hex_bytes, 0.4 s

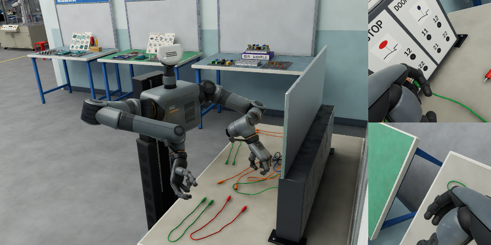R -23 717 1064, 60 24 -76, -55 82 -18, 37, tips 17 20 124, 26 73 124, 6 74 125, -13 40 67. L 286 807 1308, 0 100 1, -61 -1 79, 14, tips 17 -26 107, 26 -67 109, 6 -44 75, -13 -40 66. Base. Camera 921, -2 39 92, 100 6 0

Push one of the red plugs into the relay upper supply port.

8008008008008008009EC800800800800800800800800800800800800BEB70AA8680F7FD2E3DBE800800800800800800800800800800800800800800800
